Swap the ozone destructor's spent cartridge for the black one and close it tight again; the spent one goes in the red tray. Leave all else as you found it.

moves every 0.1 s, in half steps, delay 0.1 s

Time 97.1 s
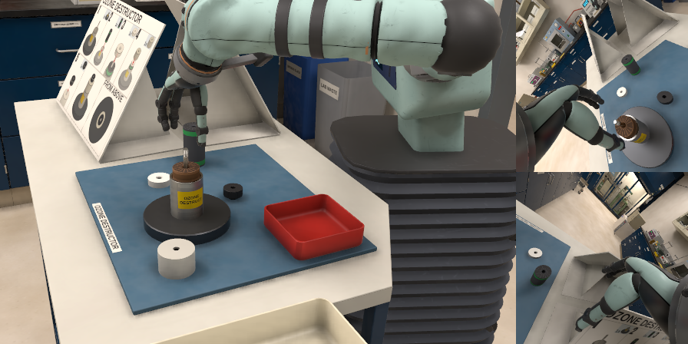C525 R478557530500600500400500494080t513490603i518589604m503590605e509505606 L474578447500600500565500424068t513501605i518420605m503420605e559533414

L500534503
L500542503t500497500i500504500m500505500
L502544504t500497500i500504500m500505500
L503540503t500497500i500504500m500505500
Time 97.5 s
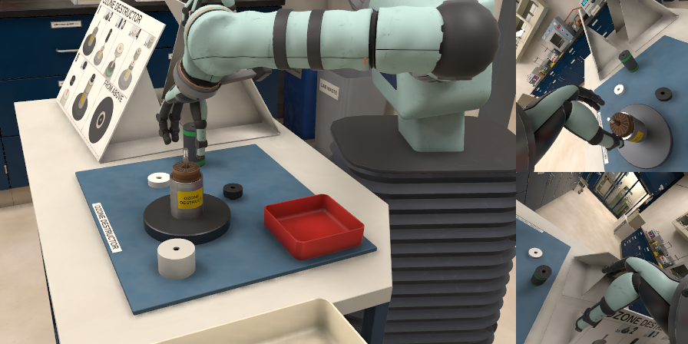C525 R478557530500600500400500494080t513490603i518589604m503590605e509505606 L474586447500600500565500424060t513498605i518425605m503426605e558535414

L503532503t500497500i500504500m500505500
L503520503t500497500i500505500m500505500
L503512503t500497500i500505500m500505500
Lt500497500i500505500m500505500
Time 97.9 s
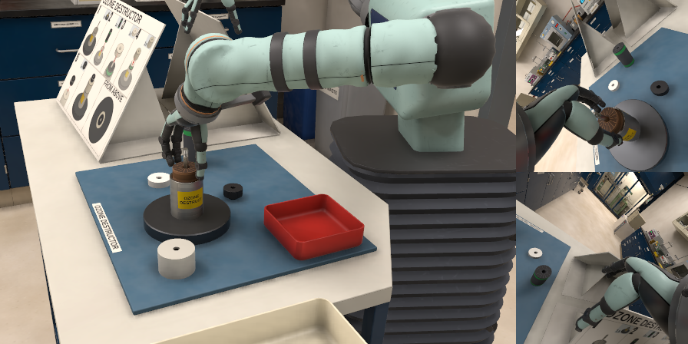C525 R478557530500600500400500494080t513490603i518589604m503590605e509505606 L474593447500600500565500424052t513495605i518430605m504431605e558536414

L501498501t500497500i500505500m500505500
Lt500496500i500505500m500505500
Li500505500m500505500
Lt500496500i500501500m500499500
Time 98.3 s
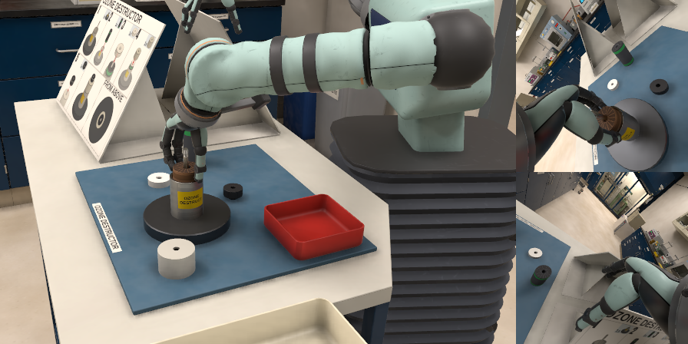C525 R478557530500600500400500494080t513490603i518589604m503590605e509505606 L474594447500600500565500424042t513491605i518436606m504437605e558537414

Lt500495500m500499500
Lt500495500
Lt500499500i500501500
Lt500493499i500507499m500503499
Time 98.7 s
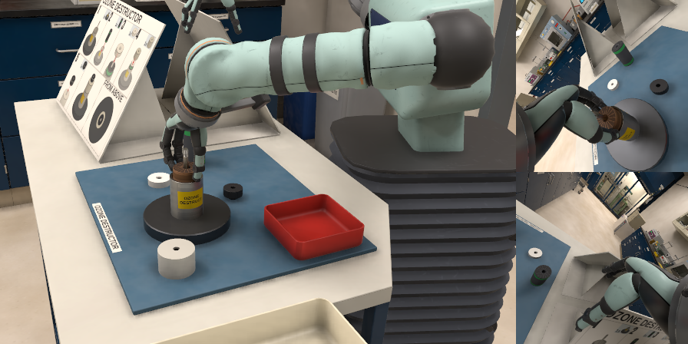C525 R478557530500600500400500494080t513490603i518589604m503590605e509505606 L474594447500600500565500424038t513487605i518436606m503437605e558537414

L503494503t501485497i500512497m500506498
L503480503500504500500t501480495i499515496m500508498
L501464501500508500500
L501446501500512500500t502480495i499515496m500508498e492484506
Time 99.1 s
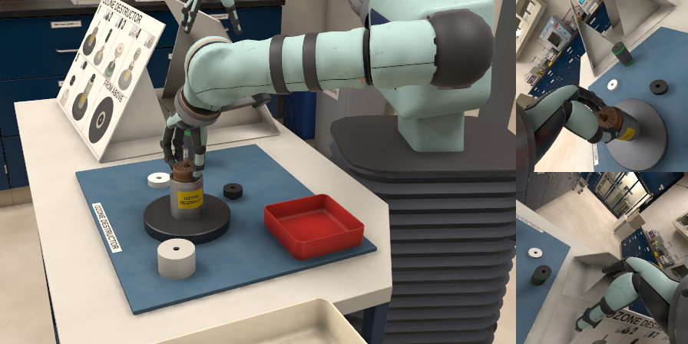C525 R478557530500600500400500494080t513490603i518589604m503590605e509505606 L474592447500600500564500423035t512485604i518437605m503438605e558536414

L503432503500514500500i500515497
L503420503499514501500
L503416503500514500500
L503414503500514500500
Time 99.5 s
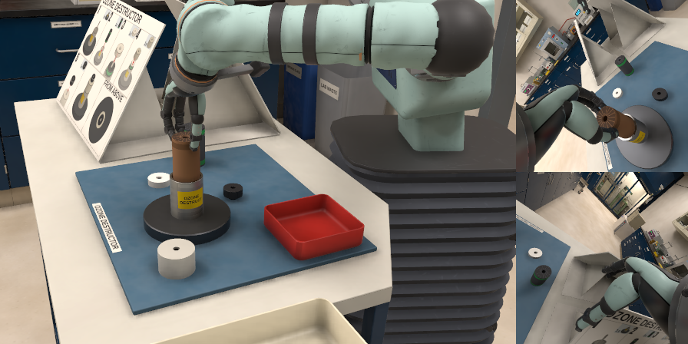C525 R478557530500600500400500494080t513490603i518589604m503590605e509505606 L474577447500600500555500417035t513485604i518438605m503439605e556532415

L507418501500514500500
L534436498500516500500
L565458493500516500500
L586492491500514500500
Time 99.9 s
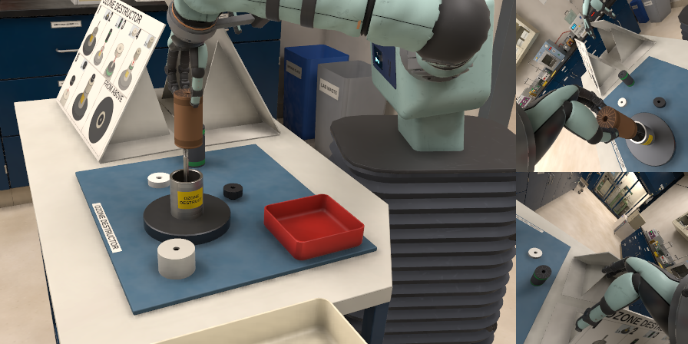C525 R478557530500600500400500494080t513490603i518589604m503590605e509505606 L477563446500600500547500412035t513486604i518438605m503439605e557529415

L594520490500514500500
L593538492499514499500
L589546491500516497500
L586552491501516499500
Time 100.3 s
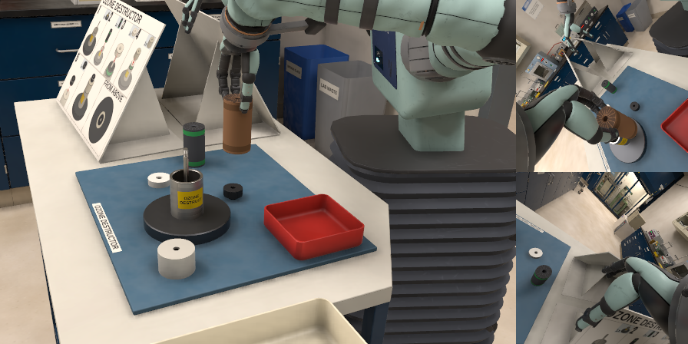C525 R478557530500600500400500494080t513490603i518589604m503590605e509505606 L496566444499600500537500407035t513486604i518438605m503439605e574528413

L583554491501514499500
L579556493499514499500e556500507
L573556493499514499500e547502507
L559548497501510499500e534500507
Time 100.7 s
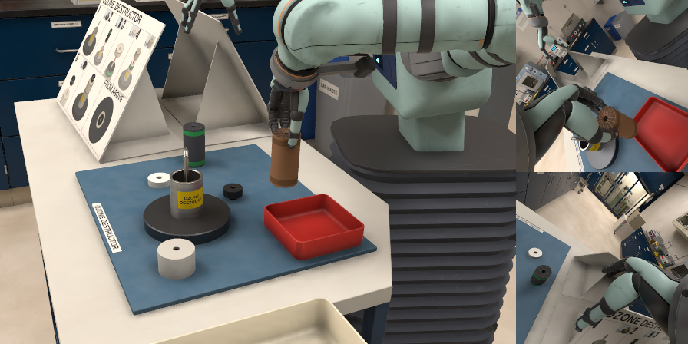C525 R478557530500600500400500494080t513490603i518589604m503590605e509505606 L513578442499600500526500403035t513486604i518438605m503439605e589527414

L542538498501506499500
L523520499
hold
hold
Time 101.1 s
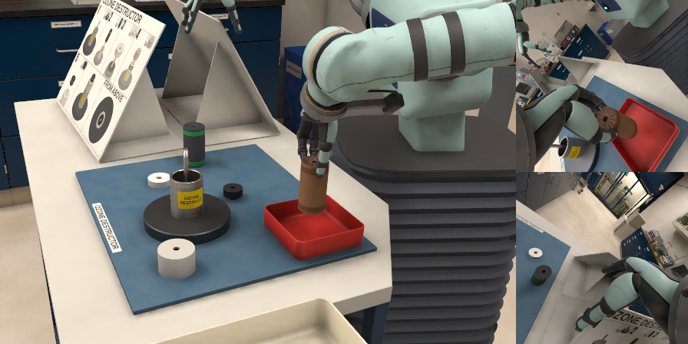C525 R478557530500600500400500494080t513490603i518589604m503590605e509505606 L523587440500600501521501402035t513486604i518438605m503439605e596527416

hold
L503496503
L503500503
L503518503
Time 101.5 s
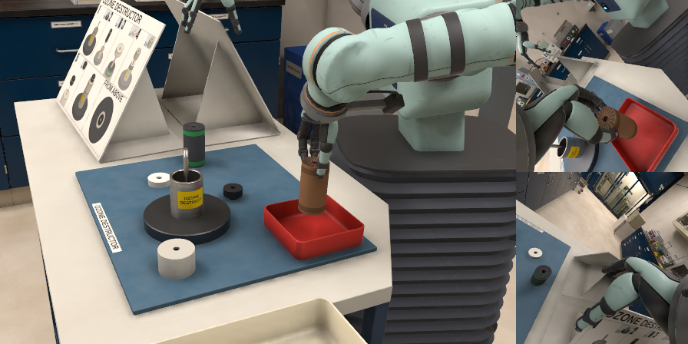C525 R478557530500600500400500494080t513490603i518589604m503590605e509505606 L523587440500600501521501402035t513486604i518438605m503439605e596527416

L503536503
L501536501
L501528501
L501518501
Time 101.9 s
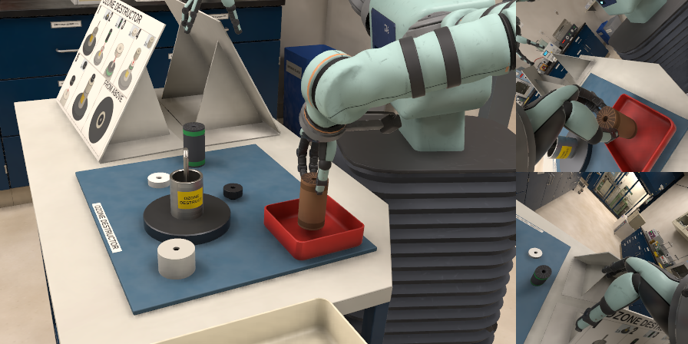C525 R478557530500600500400500494080t513490603i518589604m503590605e509505606 L523595440500600501521501402035t513486604i518438605m503439605e594527415

L503512503
hold
hold
hold
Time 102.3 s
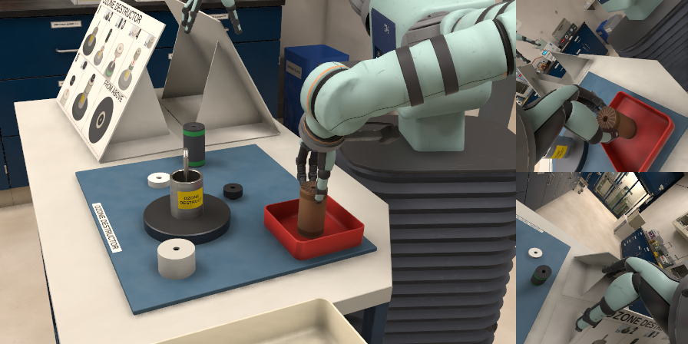C525 R478557530500600500400500494080t513490603i518589604m503590605e509505606 L523598440500600501521501402035t513486604i518438605m503439605e593527415

Lt501489499i499508499m500503500
Lt499500500i500501500m500501500
Lt500501500i500499500m500499500
Lt500501500i500498500m500498500
Lt500501500i500498500m500498500
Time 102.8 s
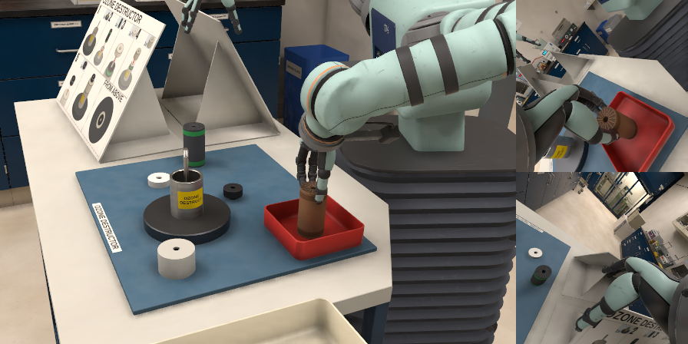C525 R478557530500600500400500494080t513490603i518589604m503590605e509505606 L523597440500600501521501402038t512488605i518436606m503438605e593527415

Lt500502500i500497500m500497500
Lt500507500i500492500m500491500
Lt500511500i500488500m500487500
Lt500509500
